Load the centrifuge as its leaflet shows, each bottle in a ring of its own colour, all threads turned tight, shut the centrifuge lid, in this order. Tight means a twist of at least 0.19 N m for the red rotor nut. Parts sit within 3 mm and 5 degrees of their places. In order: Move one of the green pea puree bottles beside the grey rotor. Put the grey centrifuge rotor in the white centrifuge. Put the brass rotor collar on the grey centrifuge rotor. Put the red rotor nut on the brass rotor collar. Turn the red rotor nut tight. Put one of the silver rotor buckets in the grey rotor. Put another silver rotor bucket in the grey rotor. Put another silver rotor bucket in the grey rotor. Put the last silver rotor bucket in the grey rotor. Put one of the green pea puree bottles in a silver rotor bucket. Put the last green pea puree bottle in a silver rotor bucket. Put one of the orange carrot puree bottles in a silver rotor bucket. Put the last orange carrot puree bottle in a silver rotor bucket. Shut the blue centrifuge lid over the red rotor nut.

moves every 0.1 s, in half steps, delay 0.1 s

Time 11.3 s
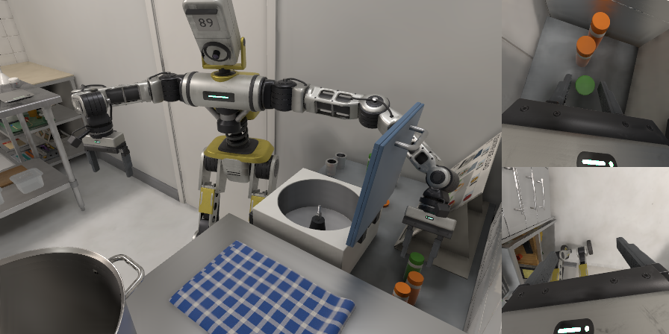C530 R391625463500600500404500529110e355587523 L600659398468583454418500557050e591590487

hold
hold
hold
L500500500500500500460
L500500500500500500460
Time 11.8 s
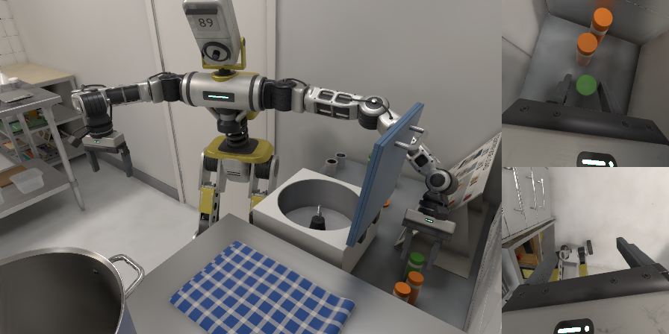C530 R391625463500600500404500529110e355587523 L600660398468583454418500557050e591591486

L500500500500500500465
hold
L497492503500502500500
L493478508500508500500
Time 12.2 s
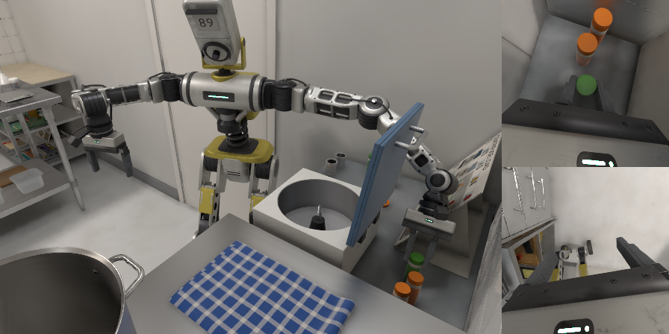C530 R391625463500600500404500529110e355587523 L600660398468583454418500557033e591591486

L487468523500524500500
L479466544502544500500
L479468570502558500500
L489470597500568500500
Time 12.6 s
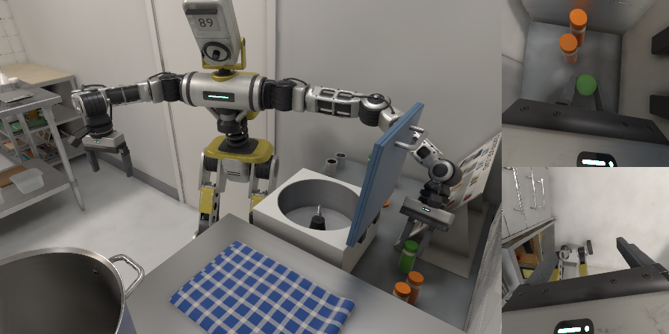C530 R391625463500600500404500529110e355587523 L597653405459584464434500575033e593590490

L503476618500568502500
L518484629500562502500
L519492633500556502500
L510498637500554502500e519514578
